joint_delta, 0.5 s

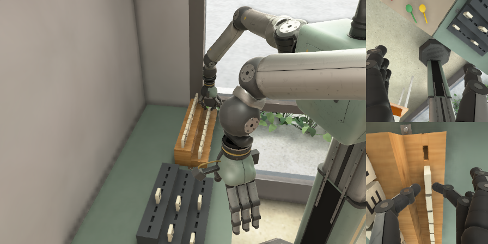R joints 64 93 -130 70 -26 19 -72, 156 -748 880, -1 -1 -100, -88 48 1, 19, tips 0 -20 144, 23 78 145, 0 17 146, -23 78 145. L joints 135 30 -127 115 -64 29 -101, 478 163 1250, 0 0 -100, 0 -100 0, 126, tips 0 76 145, 23 -74 147, 0 -74 147, -23 -74 147. Torso joints 922. Base. Camera 713 567 1796, -24 -78 -58, -95 31 -2

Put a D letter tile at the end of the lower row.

R460605704669339393474501t500501500i500522486m500501500r500522486 L500500499499500500499500 B500500500
